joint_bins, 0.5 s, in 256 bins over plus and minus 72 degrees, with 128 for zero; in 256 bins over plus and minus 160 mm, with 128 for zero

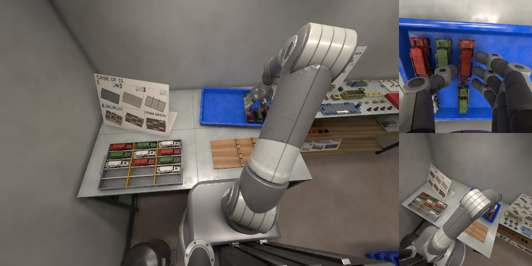R joints 26 35 3 96 -15 57 -121, 589 -222 84, 0 3 -100, 14 99 3, 29, tips 0 -27 176, 30 25 178, 0 25 179, -30 25 178. Torso joints 695. Base. Head -5 57. Camera 10 151 771, 54 -4 -84, -8 -100 0

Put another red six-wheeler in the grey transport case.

128 132 128 129 129 122 130 49 128 128 128 128 128 128 128 128 128 128 128 128 128 128 128 128 128 128
